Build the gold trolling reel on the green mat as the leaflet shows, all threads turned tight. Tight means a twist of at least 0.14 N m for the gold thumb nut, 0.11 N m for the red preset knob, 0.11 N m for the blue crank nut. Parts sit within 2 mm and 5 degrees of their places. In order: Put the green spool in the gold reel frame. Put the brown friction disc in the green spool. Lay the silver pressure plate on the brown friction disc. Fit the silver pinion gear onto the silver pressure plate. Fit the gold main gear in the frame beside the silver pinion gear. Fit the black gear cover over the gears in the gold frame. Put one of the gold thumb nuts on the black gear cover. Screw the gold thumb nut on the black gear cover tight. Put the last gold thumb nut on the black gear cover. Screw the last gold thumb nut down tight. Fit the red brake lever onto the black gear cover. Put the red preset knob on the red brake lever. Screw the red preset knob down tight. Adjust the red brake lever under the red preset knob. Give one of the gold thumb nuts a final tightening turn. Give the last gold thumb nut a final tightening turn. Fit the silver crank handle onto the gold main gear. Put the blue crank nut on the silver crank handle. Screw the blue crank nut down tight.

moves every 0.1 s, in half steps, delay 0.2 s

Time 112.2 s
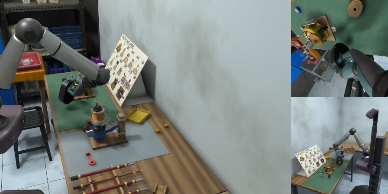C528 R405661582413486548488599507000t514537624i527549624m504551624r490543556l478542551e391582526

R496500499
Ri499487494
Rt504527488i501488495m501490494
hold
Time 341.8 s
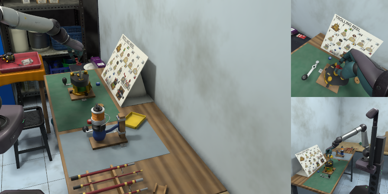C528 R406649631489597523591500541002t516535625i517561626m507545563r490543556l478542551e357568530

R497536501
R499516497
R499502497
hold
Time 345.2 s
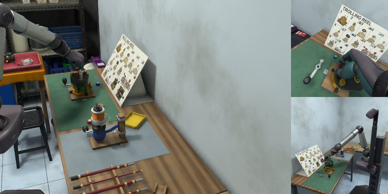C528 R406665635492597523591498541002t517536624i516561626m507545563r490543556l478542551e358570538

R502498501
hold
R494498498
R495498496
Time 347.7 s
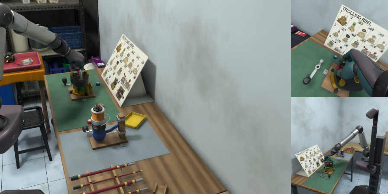C528 R406665635492597523591498541009t517532625i516566626m507545563r490543556l478542551e358570538

Ri500499500m500499506r500499504
Rm499501505l500500503
Rt499501500m500500502r500500502l500500502
Rm500500502r500500502l500500502
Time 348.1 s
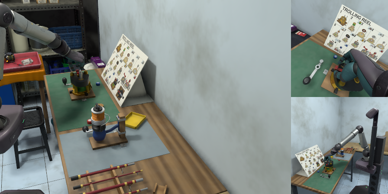C528 R406665635492597523591498541014t516526624i515568626m507543571r490540562l479539557e358570538

Rr500500502
Rr500500502
R499496497
R499476497
R499452497t500494500i500505500r500500501
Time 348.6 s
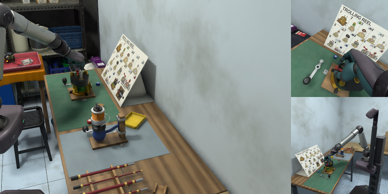C528 R406665635492597523591498541013t515527624i515567626m507543574r490540565l478539559e358570538

R500418494i500506500
R503400482500498500500t500494500
R519410445496486499500
R534442404492472498500
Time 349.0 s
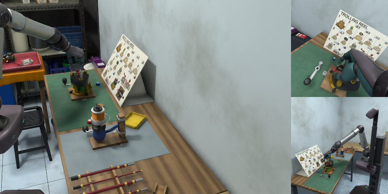C528 R406653634492597523591498541022t515521624i515573626m507543574r490540566l478539559e357568532

R546492374491462495500
R546532366489460494500
R546558366490460493500
R546564366490460493500
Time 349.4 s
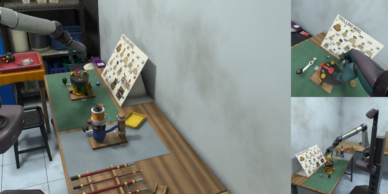C528 R413649615490598517582498558023t515520624i515573626m507543574r490540566l478539559e353565519

R546564366492460493500
R546562366492460493500
R546564366492460491500
R547564364492460491500
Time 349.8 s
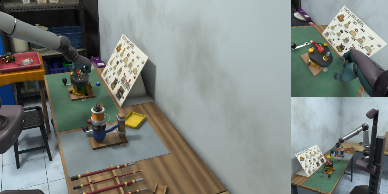C528 R421661591491599509566499575023t515520624i515573626m507543574r490540566l478539559e354565512

R548566362492460491500
R546566361493460489500e565522434
R543560371495462490500e562526429
R536554386497466491500e556528434
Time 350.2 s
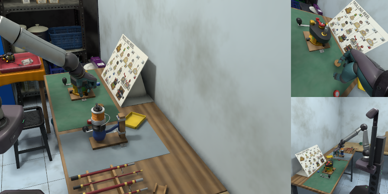C528 R430673567495600503546500589023t515520624i515573626m507543574r490540566l478539559e363567504

R526546416496474492500e547526450
R517544447497482495500e540522465
R506530475e527516479
R501516490
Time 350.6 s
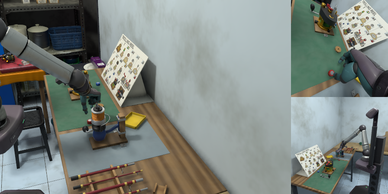C528 R436682550499600501529500596023t515520624i515573626m507543574r490540566l478539559e372572493

hold
hold
hold
hold
hold
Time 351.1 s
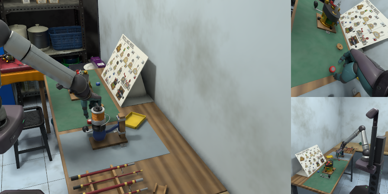C528 R436684549500600500528500596023t515520624i515573626m507543574r490540566l478539559e374573492

hold
R497498501
hold
hold
R498500499
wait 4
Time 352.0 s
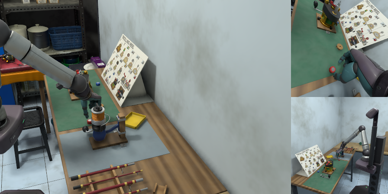C528 R436684550500600500528500596023t515520624i515573626m507543574r490540566l478539559e374573492

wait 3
R499516497
R497532497
R497546497
R497544497499498497500t500506500i500494500
R496536499
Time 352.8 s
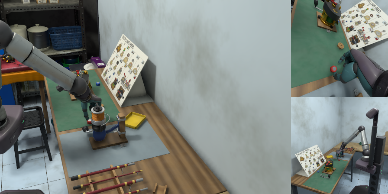C528 R436689549499600500528500596023t515520624i515573626m507543574r490540566l478539559e378575490

R498526499i500494500
R498514499t500504500i500494500
Rt500504500i500494500
Rt500504500i500494500
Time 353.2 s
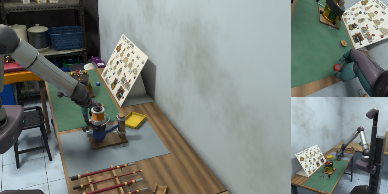C528 R436694549500600500527500596014t515526624i515566626m507543574r490540566l478539559e382578489

Rt500501500i500497499
Rt501506499i501493498m500500499r500500499
Rt501511497i502489496m500500497r500500497l501500497
Rt502513496i502488496
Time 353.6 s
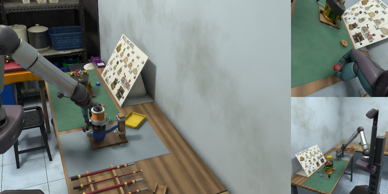C528 R436694549500600500527500596012t515527625i515564626m507543574r490540566l478539559e382578489

Rt501513496i502488496m500500497r500500497
Rm500500497r500500497l501500498
Rt501512497m500500497r500500497l501500498
Ri501488497m500500497r500500497l500500498
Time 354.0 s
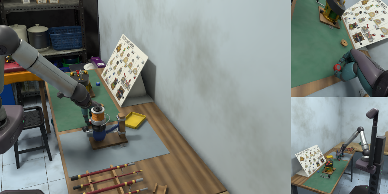C528 R436694549500600500527500596010t515528624i516563625m507543570r490540562l479539556e382578489

R498496499m500500497r500500497l500500498
R498480499
R498456499m500500497r500501497l500501498
R497426501
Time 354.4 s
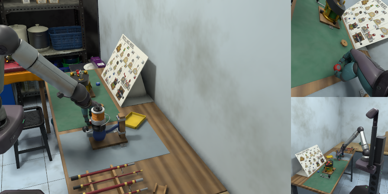C528 R436694549500600500527500596010t515528624i515563626m507544566r491540559l479539553e381577489

R496402507
R489386530m500501498r499501499l500501499
R478382556
R467396590
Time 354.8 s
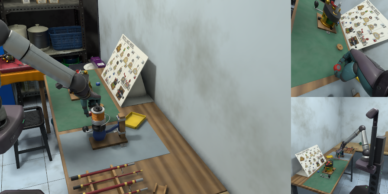C528 R436678551501600500527500596011t515528624i515563626m507544564r490541557l479541552e369571495

R458418613499498502500r500502499l500501499
R454438628
R452450634502496501500
R451454636
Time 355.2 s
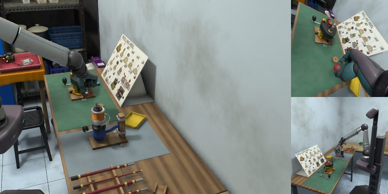C528 R429662569500600499527501596011t515528624i515563626m507545563r490543556l478542551e359566504

R451456636
R451456637501498498500
R451456637
R451460637502498501500
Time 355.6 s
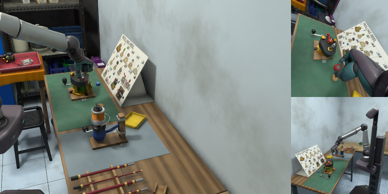C528 R421654594500600499525501597011t515528624i515563626m507545563r490543556l478542551e360566510

R453470630502498501500
R460504607
R472536577
R482554543
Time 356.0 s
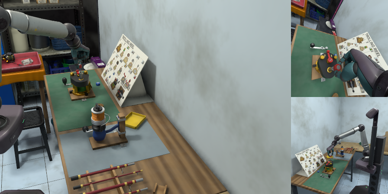C528 R413650617500600499523501597011t515528624i515563626m507545563r490543556l478542551e367568518

R490550518
R495532503
hold
R499502497
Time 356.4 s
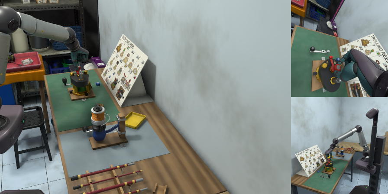C528 R411658623500600499523501597011t515528624i515563626m507545563r490543556l478542551e371571523

hold
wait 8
R500498500502500501500
R502498501503500503500
hold
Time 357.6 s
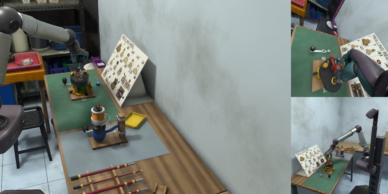C528 R411659623500600500524500597011t515528624i515563626m507545563r490543556l478542551e372571523

hold
R501500498
R499506497
R499510497
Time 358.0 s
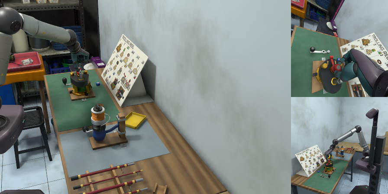C528 R411659624499600501524499597011t515528624i515563626m507545563r490543556l478542551e373571523

R499512497
R499512497
R499510497
hold
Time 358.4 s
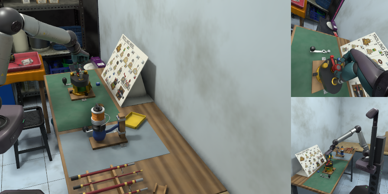C528 R411661624499600501524499597011t515528624i515563626m507545563r490543556l478542551e374572524

hold
hold
hold
hold
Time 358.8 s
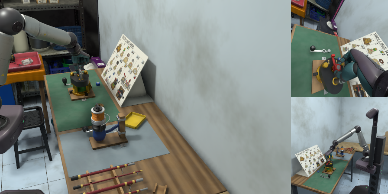C528 R411662624499600501524499597011t515528624i515563626m507545563r490543556l478542551e374572524

hold
R497500497
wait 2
Rt501506498i501494498m500500501r500500501l500500501
Rt500496500i500504500m500500502r500499502
Rt499495500i502504500m500500503l500499502
Rt493497500i507502500m500500503r500499502l501499502
Rt488502500i512498500r500500502l501499502
Rt485506500i513494500m500500502r500500502
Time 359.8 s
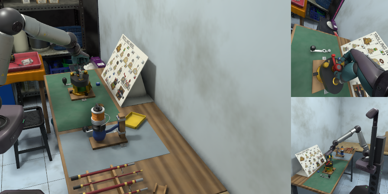C528 R411662623499600501524500597016t513524624i518567626m507544566r490542558l478541553e374572524

Rt490508500i509492500r500500502l500500501
Rt498509500i502491499m500500502l500500501
Rt507512499i496489497
Rt510513499i493487497r500500501
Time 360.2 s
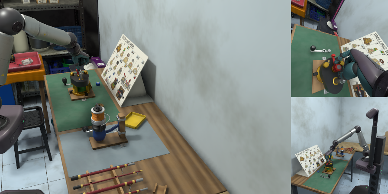C528 R411662623499600501524500597005t499532624i530559626m507544568r490542560l478541554e374572524

Rt511507499i494490497l500500501
Ri494491497
Rt511507499i494491496m500500501
Rt511507498i493491496
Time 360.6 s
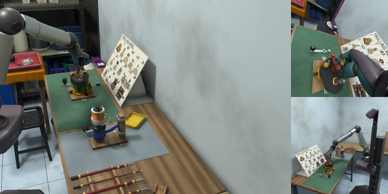C528 R411662624499600501524499597003t503534624i528558626m507544569r490542561l478541555e374572524

Rt512508498
Rt512509497i494490496
Rt512511497i495489496
Rt511512496i495488495
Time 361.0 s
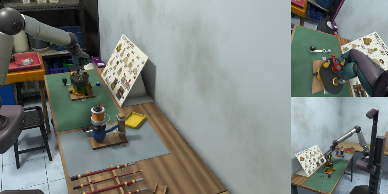C528 R411662624499600501523499597008t507530624i522562626m507544569r490542561l478541555e374572524

Rr500500501
Rt503499499i497500499
Rt501496500i499503500
Rt500495500i500504500
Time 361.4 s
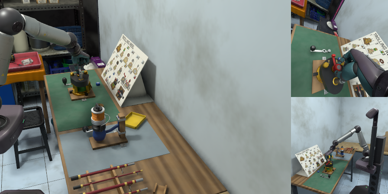C528 R411662624499600501523499597012t514528624i515564626m507544570r490542562l478541555e374572524

Rt496497500i505502500
Rt490501500i510499500
Rt486506500i514495500
Rt487508500i512493500
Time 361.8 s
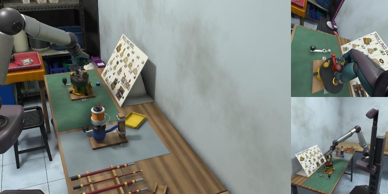C528 R411662623499600501524499597017t510524624i520567626m507544570r490542562l478541555e374572524

Rt495509500i505492499
Rt503511499i497489498
Rt510512499i493487497
Rt511508499
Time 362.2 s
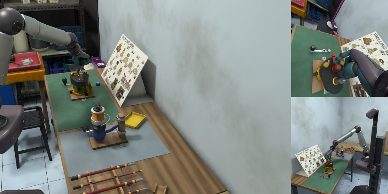C528 R411662624499600501524499597003t500534624i530558626m507544570r490542562l478541555e374572524

Ri494490497
Rt511507499i494491496
Ri493491496
Rt512508498
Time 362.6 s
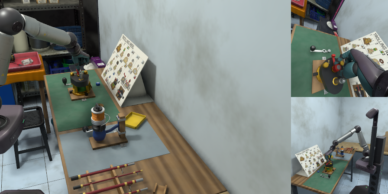C528 R411662624499600501523499597003t503533624i527559626m507544570r490542562l478541555e374572524

Rt513509497i494490496
Ri494489496
Rt511511496i494488495
Rt510513496
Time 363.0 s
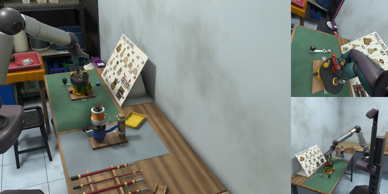C528 R411662624499600501523499597009t509529624i521562627m507544570r490542562l478541555e374572524

Rt504500499i497500499
Rt502497500i499502500
Rt501496500i500504500
Rt498497500i502503500
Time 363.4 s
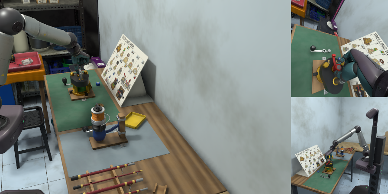C528 R411662624499600501523499597013t514527624i515565626m507544570r490542562l478541555e374572524

Rt492499500i508500500
Rt487504500i513496500
Rt486507500i514493500
Rt492508500i508492500
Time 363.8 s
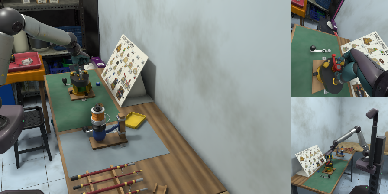C528 R411662623499600501524499597016t507525624i523566626m507544570r490542562l478541555e374572524

Rt500510500i500491499
Rt508512499i494488497
Rt510512499i492487496
Rt511507499i494490496
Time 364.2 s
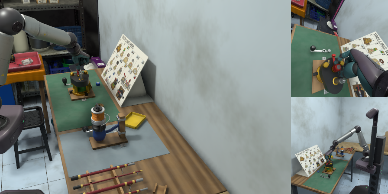C528 R411662624499600501524499597002t501534625i530558626m507544570r490542562l478541555e374572524

Ri494491496
Rt511507498i494491496
Rt512508498i494491496
Rt512509497i494490496
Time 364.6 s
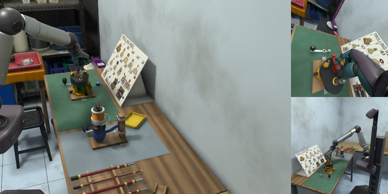C528 R411662624499600501523499597005t503533624i526560626m507544570r490542562l478541555e374572524

Rt512510497i494489496
Rt512511497i494488496
hold
Rt509513496i498487496
